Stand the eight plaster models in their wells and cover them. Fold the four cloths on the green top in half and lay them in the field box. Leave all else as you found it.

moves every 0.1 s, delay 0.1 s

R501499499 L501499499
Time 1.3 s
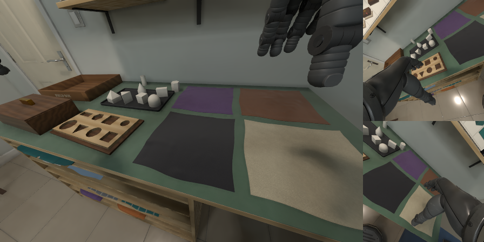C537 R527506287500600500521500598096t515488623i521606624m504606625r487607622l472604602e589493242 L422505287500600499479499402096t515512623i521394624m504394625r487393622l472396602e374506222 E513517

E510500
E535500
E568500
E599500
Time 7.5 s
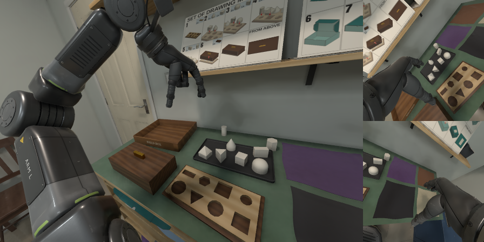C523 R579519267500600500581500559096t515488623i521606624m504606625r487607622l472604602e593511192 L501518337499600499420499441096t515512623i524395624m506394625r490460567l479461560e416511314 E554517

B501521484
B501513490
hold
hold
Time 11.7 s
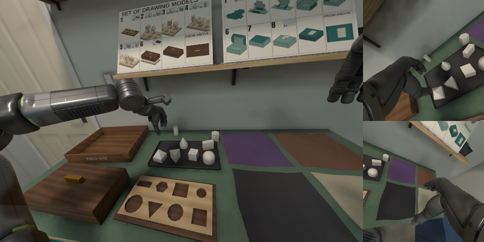C525 R560518292500600500556500583096t515488623i521606624m504606625r487607622l472604602e598510227 L471563371502599512482512402046t515484625i524423625m506423625r490460566l479461560e398515299 E534517

L506517529502495500500
L506516530502495500500
L506515529502496500500
L505513528502496499500
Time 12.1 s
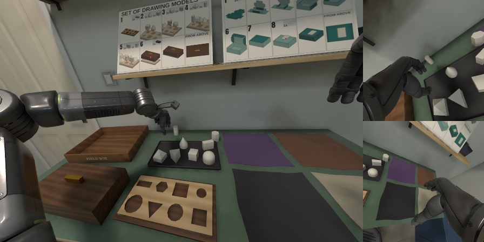C525 R560518292500600500556500583096t515488623i521606624m504606625r487607622l472604602e598510227 L473571384501599514489514402046t515484625i524423625m506423625r490460566l479461560e407514306 E534517

L505511528502496499500
L505510526502497500500
L505509525501498500500
L504507523501498500500
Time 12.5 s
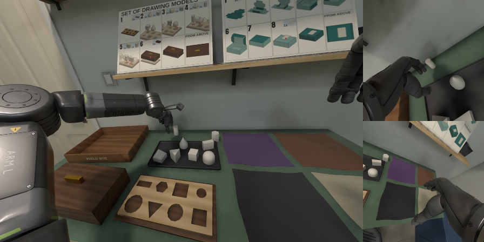C525 R560518292500600500556500583096t515488623i521606624m504606625r487607622l472604602e598510227 L475576397501599515493515401046t515484625i524423625m506423625r490460566l479461560e416515313 E534517

L503505521501498500500
L503504518501498500500
L503503514501498499500
L501501508
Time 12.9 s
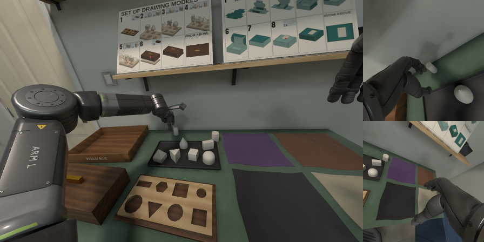C525 R560518292500600500556500583096t515488623i521606624m504606625r487607622l472604602e597510227 L477579405501599516496516401046t515484625i524423625m506423625r490460566l479461560e422516317 E534517

L500499502501500500500
hold
hold
hold
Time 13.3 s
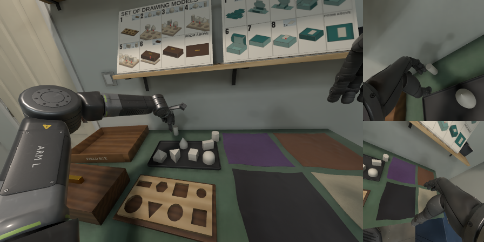C525 R560518292500600500556500583096t515488623i521606624m504606625r487607622l472604602e598510227 L477579406501599517496517401046t515484625i524423625m506423625r490460566l479461560e422517317 E534517

L501498498
L501497497
hold
L500497498
hold
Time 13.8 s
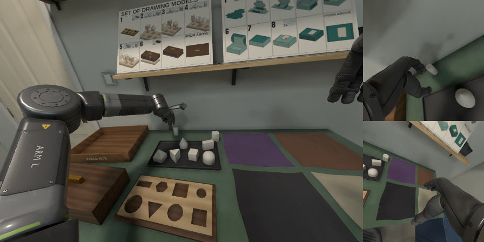C525 R560518292500600500556500583096t515488623i521606624m504606625r487607622l472604602e598510227 L477578406501599517496517402046t515484625i524423625m506423625r490460566l479461560e422516317 E534517

hold
L501499505
L502499513
L503500518
L503500520
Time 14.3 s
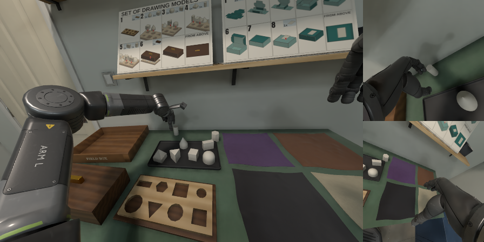C525 R560518292500600500556500583096t515488623i521606624m504606625r487607622l472604602e598510227 L477579410501599517496517401046t515484625i524423625m506423625r490460566l479461560e426518319 E534517

L503501521
L503502521
L503503519
L503504516
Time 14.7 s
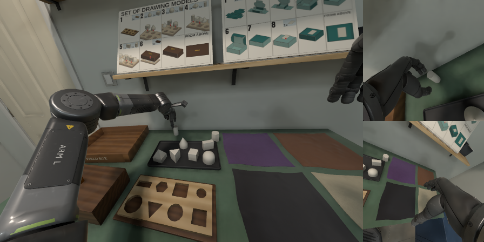C525 R560518292500600500556500583096t515488623i521606624m504606625r487607622l472604602e597510227 L479580419501599516496516401046t515484625i524423625m506423625r490460566l479461560e432522324 E534517

L502506513
L501508509
L500512505
L500516502
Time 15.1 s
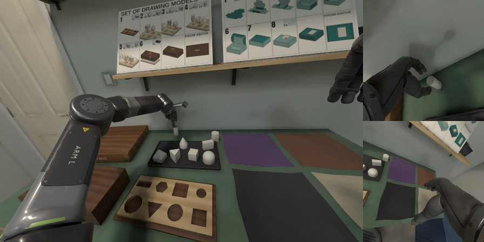C525 R559518292500600500556500583096t515488623i521606624m504606625r487607622l472604602e597510226 L480584425501599517496517401046t515484625i524423625m506423625r490460566l479461560e436526327 E534517

L500517500
L501515499
L501513498
L500510498
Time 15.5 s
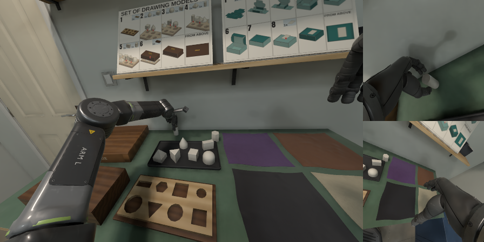C525 R559518292500600500556500583096t515488623i521606624m504606625r487607622l472604602e597510226 L480592425501599517496517401046t515484625i524423625m506423625r490460566l479461560e437529328 E534517

L500504498
hold
hold
Lt500496499i500502500m500503500
Lt500494499i500504500m500505500
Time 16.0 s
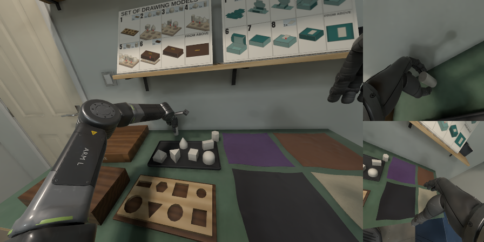C525 R559518292500600500556500583096t515488623i521606624m504606625r487607622l472604602e597510226 L480594425501599517496517402045t515483625i524423625m506423625r490460566l479461560e437529328 E534517

Lt500494500i500504500m500505500
Li500504500m500505500
Lt500497500i500504500m500505500
Lt500496500i500504500m500505500
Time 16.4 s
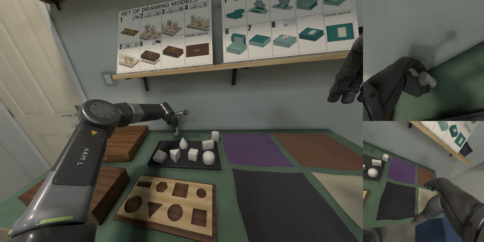C525 R559518292500600500556500583096t515488623i521606624m504606625r487607622l472604602e597510226 L480594425501599517496517402033t515477625i524428625m506430625r490460566l479461560e437529328 E534517

Lt500496500i500504500m500505500
Lt500496500i500504500m500505500
Lt499501500i500504500m500501500
Lt500496499i500501500m500502499r500500499l500500499
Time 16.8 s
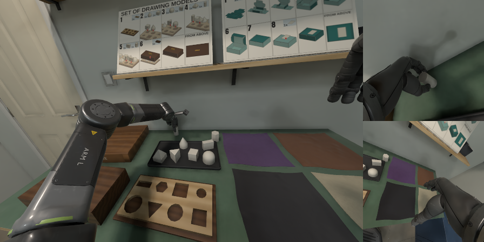C525 R559518292500600500556500583096t515488623i521606624m504606625r487607622l472604602e597510226 L480594425501599517496517402028t515475625i524432625m506433626r490460566l479461560e437529328 E534517

Lt500490497i499502499m500504498r500500498l500500498
Lt501484496i499504499m500506498r500500497l501500497
Li499506498r500500497
Lm499507498r500500497l501499497
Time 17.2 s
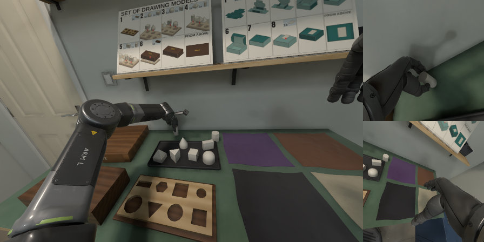C525 R559518292500600500556500583096t515488623i521606624m504606625r487607622l472604602e597510226 L480594425501599517496517402026t515473624i524431625m507433625r490460564l479461557e437529328 E534517

Li499507499r500500497
Lr500500497l501500498
Lr500500497l500500498
hold
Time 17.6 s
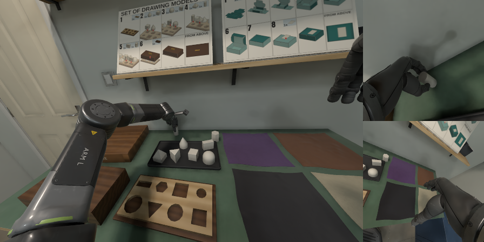C525 R559518292500600500556500583096t515488623i521606624m504606625r487607622l472604602e597510226 L480594425501599517496517402025t515473624i524432626m506434625r491460560l479460554e437529328 E534517

Lr500499497l500500498
hold
Ll500499498
L500497499
L500491498r499499499
L500484497
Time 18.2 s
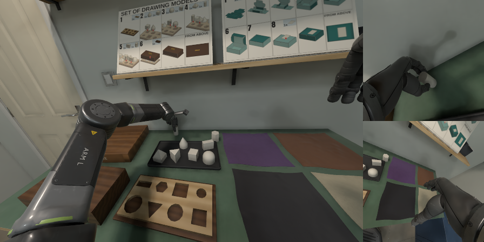C525 R559518292500600500556500583096t515488623i521606624m504606625r487607622l472604602e597510226 L479593425501599517496517402025t515473624i524432626m506434625r490459557l479459552e436529328 E534517

L500480495
L500480493i499507498r500499499l500499499
L501480490
L502481486
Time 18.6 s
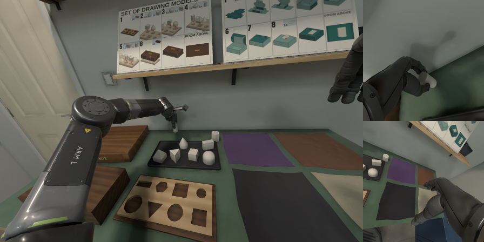C525 R559518292500600500556500583096t515488623i521606624m504606625r487607622l472604602e597510226 L480585423501599517496517402025t515473624i523432625m506434625r490458556l478459551e434525326 E534517

L504481481
L505481476e487490492
L507481471e485491491
L508483468
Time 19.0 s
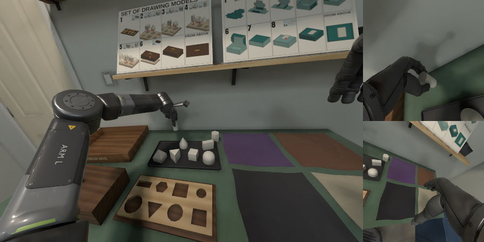C525 R559518292500600500556500583096t515488623i521606624m504606625r487607622l472604602e597510226 L482577413501599517496517402025t515473624i523432625m506434625r490458556l478458551e429520321 E534517

L509486466
L510490465
L510494464
L509496464499502500500
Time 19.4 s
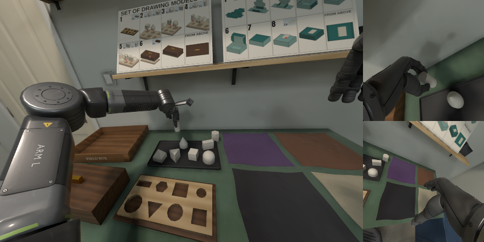C525 R559518292500600500556500583096t515488623i521606624m504606625r487607622l472604602e597510227 L485573399501598517496517402025t515473624i523432625m506434625r490458556l478458551e424514316 E534517

L510496463500503500500
L510497462500504500500
L511497460499505500500
L511497459499506500500
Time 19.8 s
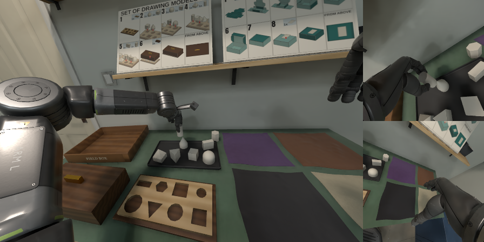C525 R559518292500600500556500583096t515488623i521606624m504606625r487607622l472604602e597510227 L490573383502599517491517402025t515473624i523432625m506434625r490458556l478458551e419511312 E534517

L511498459500505500500
L511498459500505500500
L511498460500504500500
L512498459499503500500
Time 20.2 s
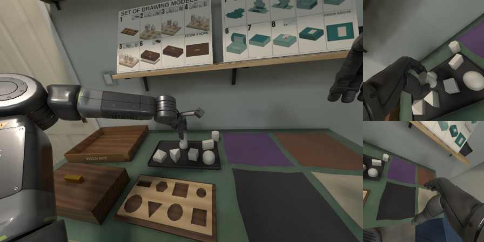C525 R559518292500600500556500583096t515488623i521606624m504606625r487607622l472604602e597510227 L494572366503598517484518403025t515473624i523432625m506434625r490458556l478458551e416508308 E534517

L512498459499502500500
L511499459
L511500458e505497501
L511501458e507499504
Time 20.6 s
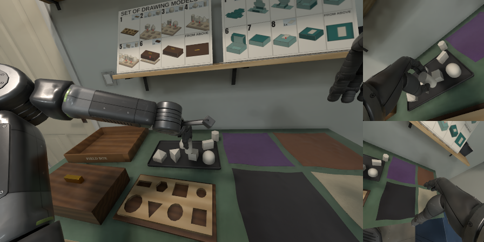C525 R559518292500600500556500583096t515488623i521606624m504606625r487607622l472604602e597510227 L499573349503599517482517403025t515473624i523432625m506434625r490458556l478458551e417505306 E534517

L510503459e510499505
L510504460e513502508
L510504464e514503510
L509505468e516502509
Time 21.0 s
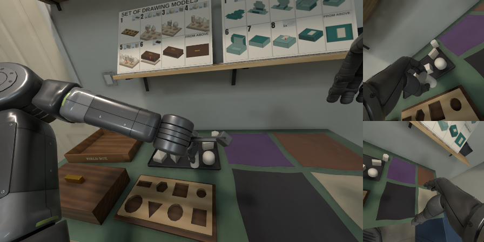C525 R560518292500600500556500583096t515488623i521606624m504606625r487607622l472604602e597510227 L503575332503599517482517403025t515473624i523432625m506434625r490458556l478458551e423506309 E534517

L507506472e516502509
L506506476e515504510
L504506482e513507511
L503508486e512505509
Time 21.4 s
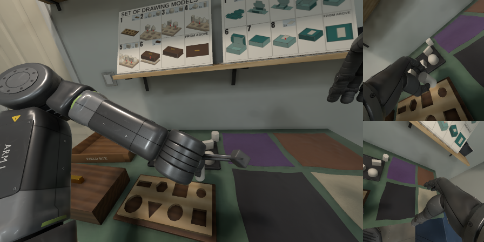C525 R559518292500600500556500583096t515488623i521606624m504606625r487607622l472604602e597510227 L506578322503599517482517403025t515473624i523432625m506434625r490458556l478458551e429507313 E534517

L502512489e513507510
L502516492e513513514
L502518494e512517516
L501517496e510518515
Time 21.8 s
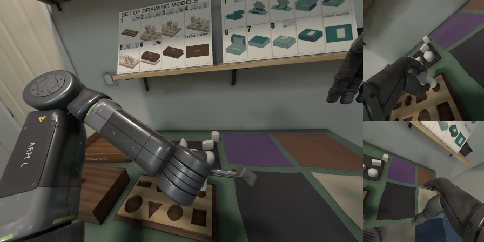C525 R560518292500600500556500583096t515488623i521606624m504606625r487607622l472604602e597510227 L507585319503599517482517403025t515473624i523432625m506434625r490458556l478458551e435512319 E534517

L500509497e506512509
hold
hold
hold
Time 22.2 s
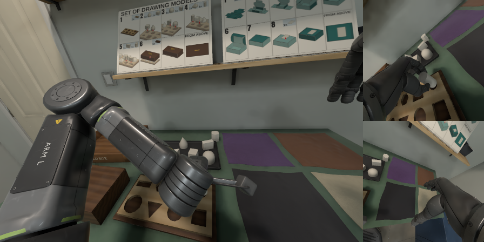C525 R559518292500600500556500583096t515488623i521606624m504606625r487607622l472604602e597510227 L507587318503599517482517403025t515473624i523432625m506434625r490458556l478458551e436515321 E534517

hold
hold
L500500500
hold
hold
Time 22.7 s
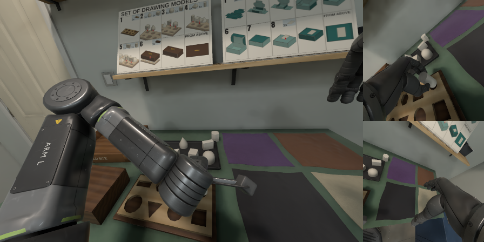C525 R559518292500600500556500583096t515488623i521606624m504606625r487607622l472604602e597510227 L507588318503599517482517403025t515473624i523432625m506434625r490458556l478458551e436515321 E534517

hold
L499499499500498500500
L499500499500495500500
L499500499500493500500
L499500499500493500500
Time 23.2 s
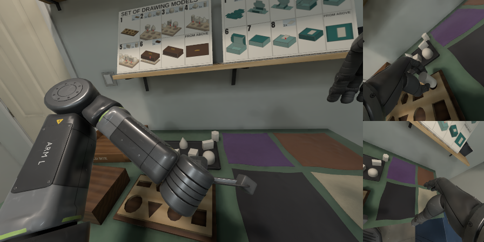C525 R559518292500600500556500583096t515488623i521606624m504606625r487607622l472604602e597510227 L507588318502599517486517402025t515473624i523432625m506434625r490458556l478458551e439514321 E534517

L499500499500492500500
L499501499500492500500t500487497m501506498r500499500
L499500499500493500500
L499500499500495500500
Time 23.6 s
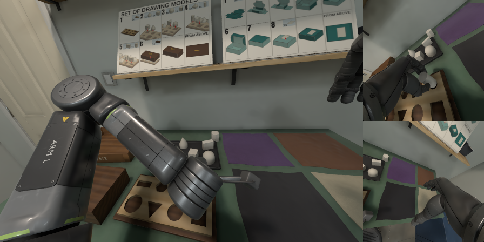C525 R559518292500600500556500583096t515488623i521606624m504606625r487607622l472604602e597510227 L506589318500599517498517401025t515473624i523432625m506434625r490458556l478458551e443513320 E534517

L499499499500497500500
hold
hold
hold
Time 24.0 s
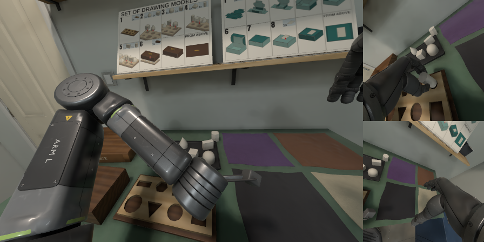C525 R559518292500600500556500583096t515488623i521606624m504606625r487607622l472604602e597510227 L506589318500599517502517401025t514474624i524432625m507434625r490457556l478458551e444513320 E534517

L500499498
hold
hold
L500500498
L500501499
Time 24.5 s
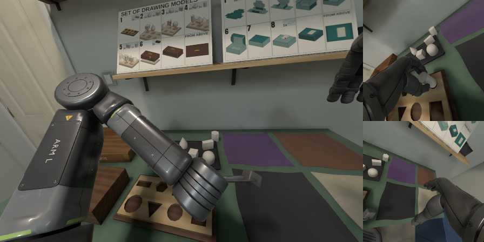C525 R559518292500600500556500583096t515488623i521606624m504606625r487607622l472604602e597510227 L506589318500599517502517401025t514474624i524432625m507434625r490457556l478458551e444513320 E534517

L499501499
L499501499
L500502499t502486497
L500502499
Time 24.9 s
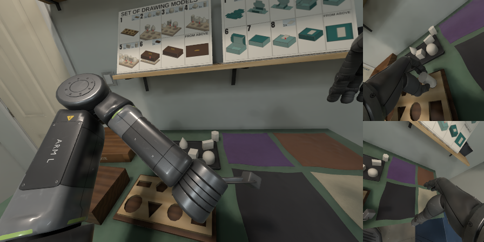C525 R559518292500600500556500583096t515488623i521606624m504606625r487607622l472604602e597510227 L506590318500599517501517401025t514474624i524432625m507434625r490457556l478458551e445513321 E534517

L500502499
L500502499
L500502499
L500501499
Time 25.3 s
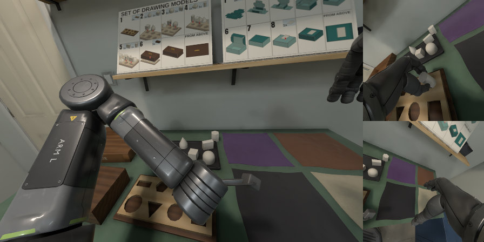C525 R559518292500600500556500583096t515488623i521606624m504606625r487607622l472604602e597510227 L506591318500599517502517401025t515474624i524432625m507434625r490457556l478458551e445514321 E534517

L500501499
L500501499
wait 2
Lt501493499i499503499m500503499
Lt500501500i500501500m500501500
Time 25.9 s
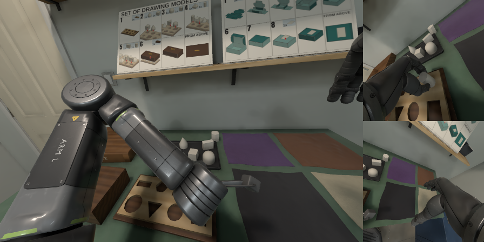C525 R559518292500600500556500583096t515488623i521606624m504606625r487607622l472604602e597510227 L506592318500599517501517401026t515474624i524432625m507434625r490457556l478458551e446514321 E534517

Li500499500m500499500
Lt500502500i500498500m500498500
Lt500502500i500498500m500497500
Lt500503500i500497500m500497500
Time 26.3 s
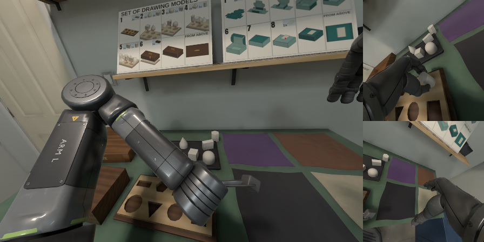C525 R559518292500600500556500583096t515488623i521606624m504606625r487607622l472604602e597510227 L506592318500599517502517401030t515476625i524430625m507432626r490457556l478458551e446514321 E534517

Lt500508500i500492500m500491500r500501502l500501503
Lt500511500i500488500m500488500r500502506
Li500491500r500501505l501502506
Li500496500r500501503l500501504
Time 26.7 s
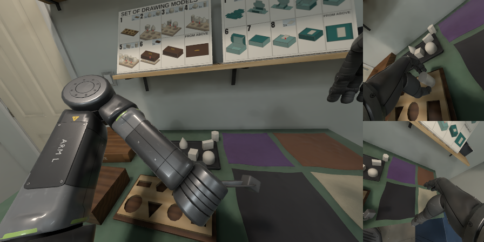C525 R559518292500600500556500583096t515488623i521606624m504606625r487607622l472604602e597510227 L506592318500599517502517401051t515486625i524419625m507420626r490459561l478460554e446514321 E534517

Lr500500502l500500503
Lr500500502l500500502
Lr500500503
hold
Lr500500502l501500501
hold
